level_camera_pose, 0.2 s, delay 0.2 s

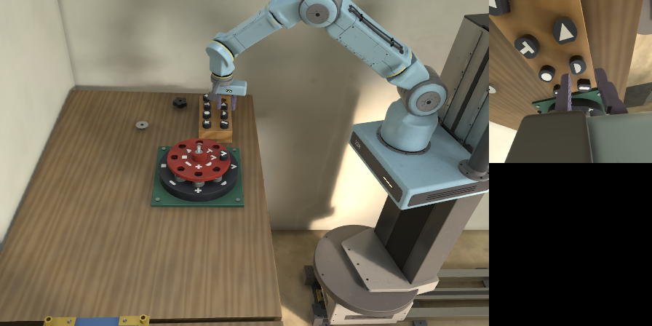R -20 798 1208, 0 100 0, 100 0 -6, 34. Camera 880, 5 65 76, 100 -7 0
R495699552500600500600500494034

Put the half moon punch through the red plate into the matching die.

R494703552500600500600500497034
